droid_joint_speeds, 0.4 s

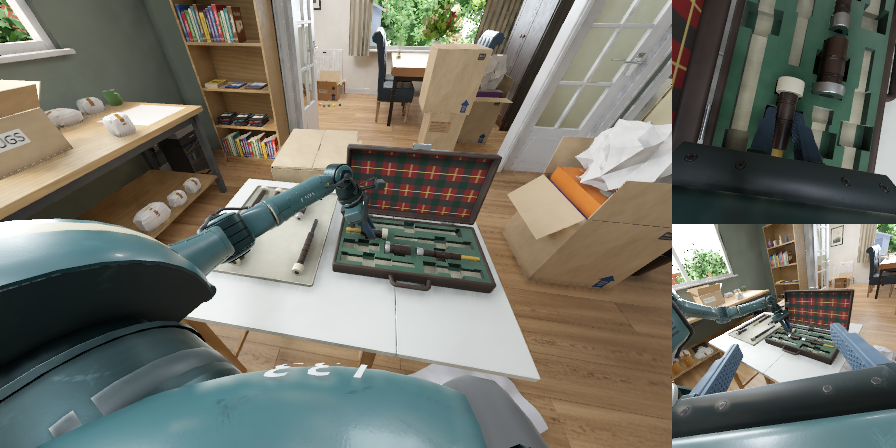R joints -21 37 58 128 -49 81 -48, 296 -319 341, 50 86 -7, 86 -50 6, 110. L joints 49 32 -42 69 -107 77 -51, 584 199 48, 17 -46 -87, -94 -35 1, 21. Torso joints 357. Base. Head 30 43. Camera 101 42 540, 63 37 -68, 50 -86 0

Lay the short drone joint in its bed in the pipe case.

[0.00, 0.00, 0.00, 0.00, 0.00, 0.00, 0.00, 0.00, -0.02, -0.01, -0.01, -0.03, 0.00, -0.03, -0.03, 0.86, 0.000, 0.000, 0.000, 0.000, 0.00, 0.00]
